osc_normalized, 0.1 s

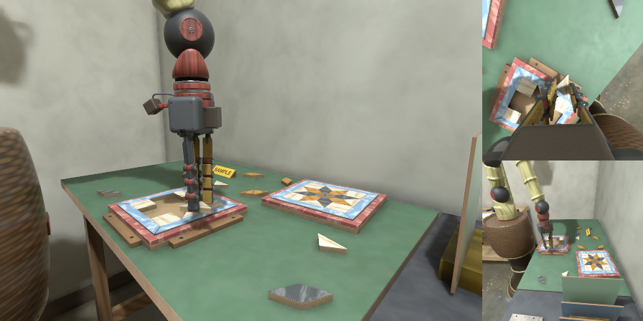R 425 -190 899, 0 -1 -100, -79 -62 0, 27. Camera 206 -588 1059, 62 76 -20, 77 -63 0

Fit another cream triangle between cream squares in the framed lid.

[-0.060, 0.147, -0.020, 0.000, 0.002, -0.173, 0.65]
